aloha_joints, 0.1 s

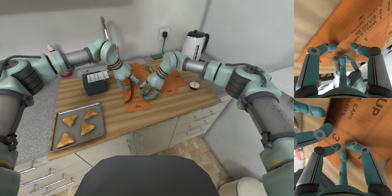R joints 85 20 -93 72 -87 72 -74, 568 15 53, -7 54 -84, 12 -83 -55, 15, tips 0 -14 147, 15 7 148, -12 8 147. L joints 90 29 -91 82 -107 76 29, 615 82 93, 21 -37 -91, 98 2 21, 41, tips 0 30 147, 23 -13 145, -26 -15 147. Torso joints 402. Base. Head 0 47. Camera 100 1 527, 68 0 -73, 0 -100 0
[1.568, 0.511, -1.595, 1.425, -1.872, 1.319, 0.509, 0.29, 0.000, 0.030, 0.147, 0.023, -0.013, 0.145, -0.026, -0.015, 0.147, 1.483, 0.351, -1.632, 1.257, -1.513, 1.262, -1.292, 0.10, 0.000, -0.014, 0.147, 0.015, 0.007, 0.148, -0.012, 0.008, 0.147, 0.402, 0.000, 0.000, 0.000, -0.001, 0.818]

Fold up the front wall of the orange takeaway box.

[1.647, 0.493, -1.623, 1.364, -1.812, 1.431, 0.340, 0.37, 0.000, 0.030, 0.146, 0.038, -0.021, 0.150, -0.025, -0.014, 0.147, 1.468, 0.345, -1.639, 1.247, -1.518, 1.257, -1.294, 0.20, 0.000, -0.014, 0.147, 0.019, 0.016, 0.150, -0.017, 0.021, 0.151, 0.401, 0.000, 0.000, -0.001, -0.003, 0.818]
